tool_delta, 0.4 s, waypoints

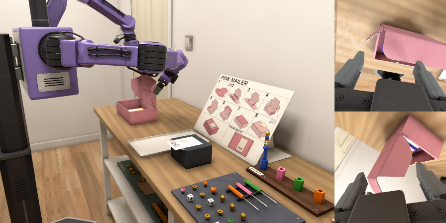R -31 264 1285, -36 64 68, -43 53 -73, 94. L -187 184 1496, 12 99 -3, 52 -9 -85, 94. Base. Camera 474, 0 30 95, 100 0 0

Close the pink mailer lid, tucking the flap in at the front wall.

R497500505500500500500 L512466523475484473500 B500500500
